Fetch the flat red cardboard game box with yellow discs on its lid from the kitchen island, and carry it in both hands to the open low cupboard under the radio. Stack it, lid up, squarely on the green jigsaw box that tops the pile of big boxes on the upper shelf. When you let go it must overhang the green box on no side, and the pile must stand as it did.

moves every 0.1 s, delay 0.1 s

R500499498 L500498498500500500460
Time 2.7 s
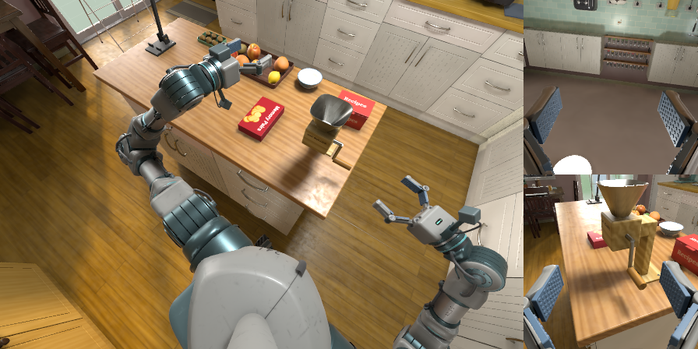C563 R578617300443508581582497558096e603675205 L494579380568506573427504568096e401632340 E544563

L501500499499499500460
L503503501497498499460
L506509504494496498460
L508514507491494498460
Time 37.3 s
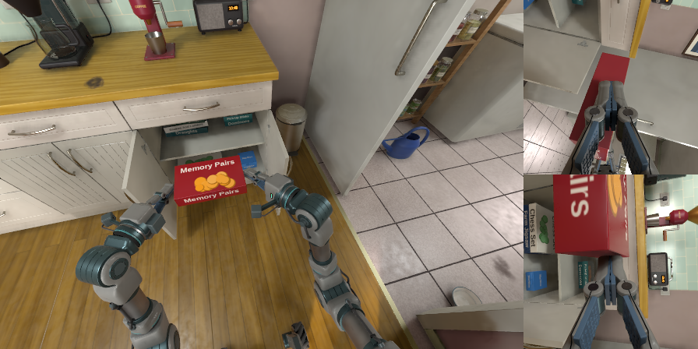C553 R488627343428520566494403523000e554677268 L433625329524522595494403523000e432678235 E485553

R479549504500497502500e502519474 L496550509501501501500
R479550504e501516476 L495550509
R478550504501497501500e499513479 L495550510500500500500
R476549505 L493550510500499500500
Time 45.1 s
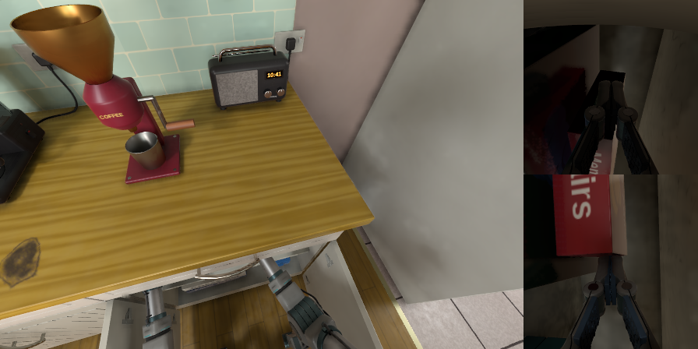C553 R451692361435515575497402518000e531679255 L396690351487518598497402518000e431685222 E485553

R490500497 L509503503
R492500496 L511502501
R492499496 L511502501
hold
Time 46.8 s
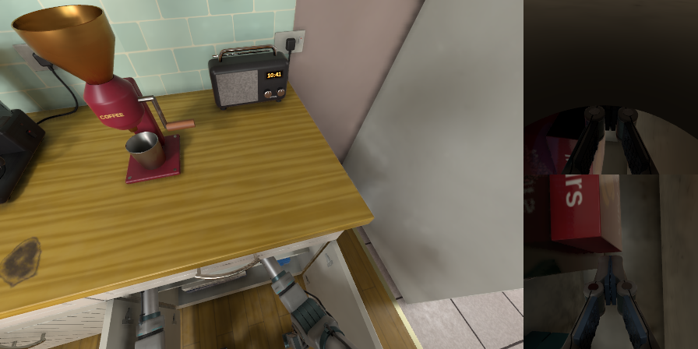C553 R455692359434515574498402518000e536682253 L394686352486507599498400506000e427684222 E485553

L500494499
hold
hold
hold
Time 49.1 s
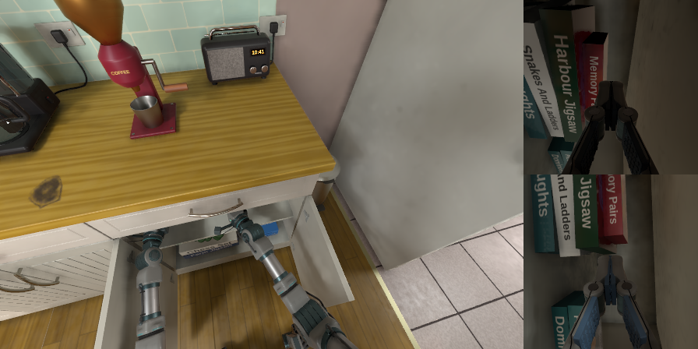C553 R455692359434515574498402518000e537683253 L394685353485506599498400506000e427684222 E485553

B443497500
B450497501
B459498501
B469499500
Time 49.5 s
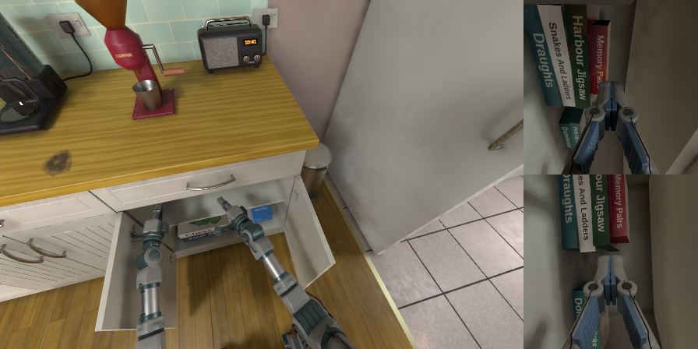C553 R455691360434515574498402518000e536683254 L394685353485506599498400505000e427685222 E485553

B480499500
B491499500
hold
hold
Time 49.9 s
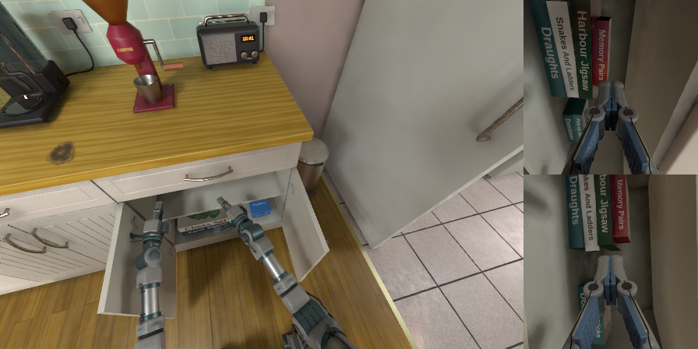C553 R455692360434515574498402518000e536683253 L394685353485506599498400506000e427684222 E485553

hold
hold
hold
hold
R502498497500500500540 L502497497500500500540
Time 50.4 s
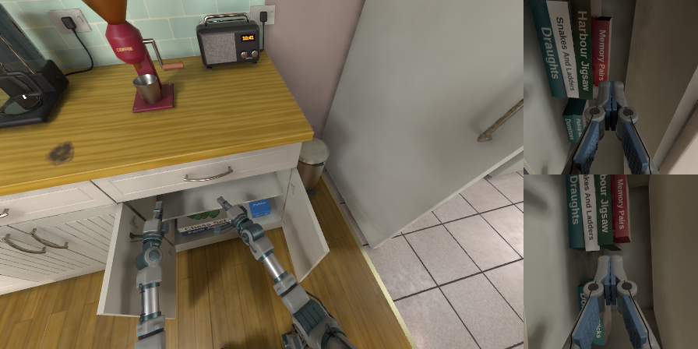C553 R455691359434515574498402518000e536683253 L394685352485506599498400506000e427684222 E485553

R503497495500500500540 L503497495500500500540
R505497492500500500540 L506497492500500500540
R507497488500500500540 L508497488500500500540
R509499484500500500540 L510498484500500500540
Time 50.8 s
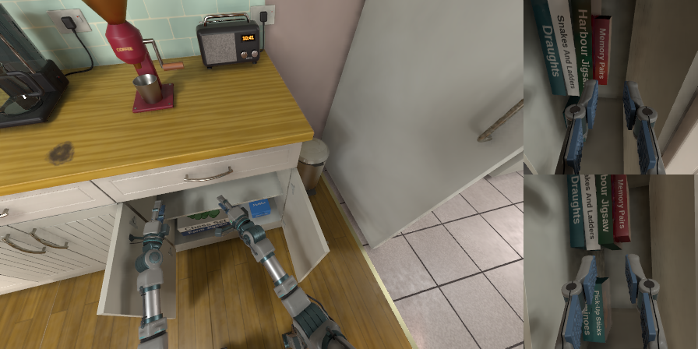C553 R458691355434516574497402518060e537685249 L396685348485506599498400506057e430687219 E485553

R510498483501500501540 L510497483501500501540
R509498485501500500527 L509498485500500500529
R507498487500500500500 L508498487500500500500
R505498491 L506498491
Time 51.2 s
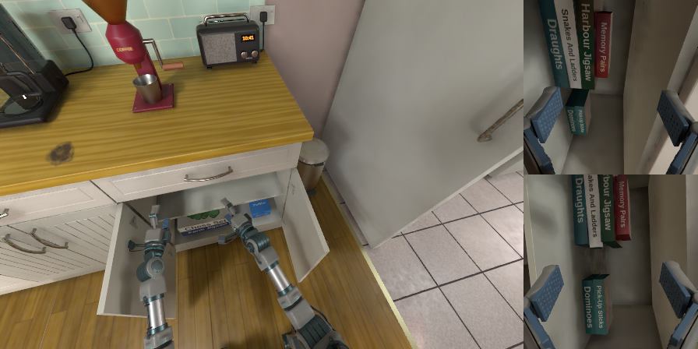C553 R461691350434515574497402518096e539689242 L399685343485506599498400506096e435690214 E485553

R504499494 L504498494
hold
hold
hold
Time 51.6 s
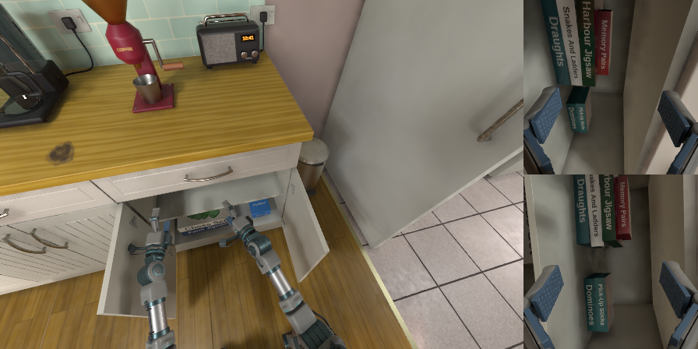C553 R461691348434515574498402518096e540689241 L400685341485506599498400506096e436691212 E485553

hold
hold
hold
hold
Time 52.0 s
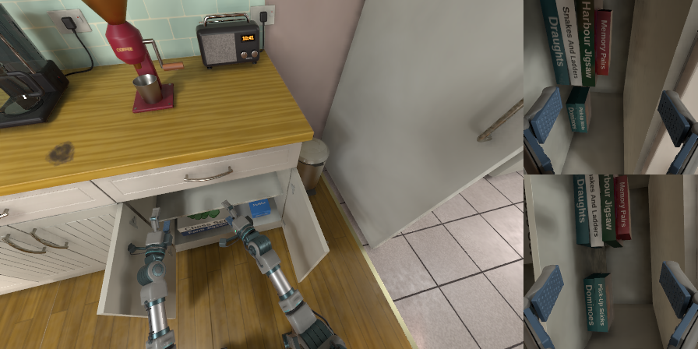C553 R461691348434515574498402518096e540689241 L400685341485506599498400506096e436691212 E485553

hold
hold
hold
hold
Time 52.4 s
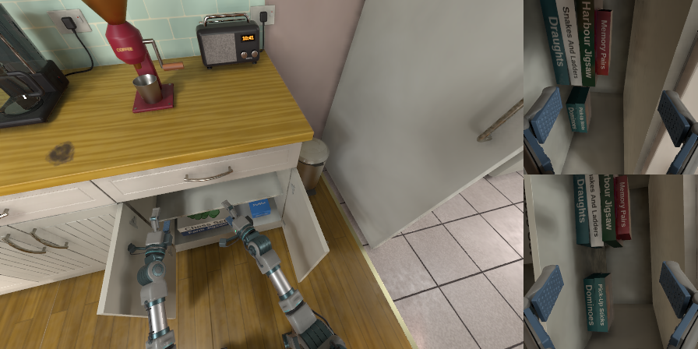C553 R461691348434515574498402518096e540689241 L400685341485506599498400506096e436691212 E485553

done
